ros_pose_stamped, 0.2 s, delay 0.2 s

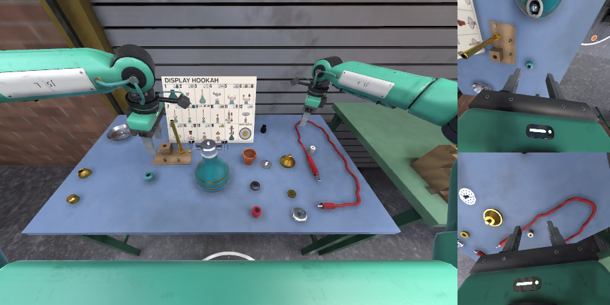R 694 -333 135, -1 2 -100, 89 -45 -1, 55. L 463 221 220, 0 17 -99, -100 0 0, 55. Base. Head 0 48. Camera 134 -1 543, 67 0 -75, 0 -100 0
right_pose: {position: {x: 0.6940, y: -0.3334, z: 0.1347}, orientation: {x: -0.851, y: -0.524, z: 0.000, w: 0.009}}
right_gripper: {position: 0.0550}
left_pose: {position: {x: 0.4626, y: 0.2213, z: 0.2205}, orientation: {x: -0.703, y: 0.706, z: 0.060, w: 0.058}}
left_gripper: {position: 0.0552}
base: {forward: 0.0000, left: 0.0000, turn_left: 0.000}
head: {pan: 0.000, tilt: 0.838}

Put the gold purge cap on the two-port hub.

right_pose: {position: {x: 0.7395, y: -0.2478, z: 0.0972}, orientation: {x: -0.860, y: -0.510, z: -0.003, w: 0.006}}
left_pose: {position: {x: 0.4446, y: 0.3020, z: 0.1867}, orientation: {x: -0.859, y: 0.507, z: 0.057, w: 0.032}}
